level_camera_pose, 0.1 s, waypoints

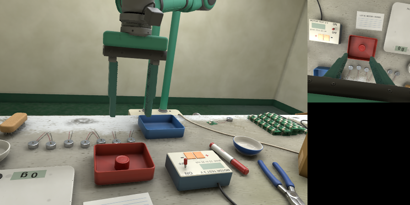R -31 184 450, 2 100 -8, -96 0 -27, 70. Camera 1074, 4 33 94, 99 -11 0
R492546363502600492404500473070

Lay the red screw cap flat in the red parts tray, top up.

done
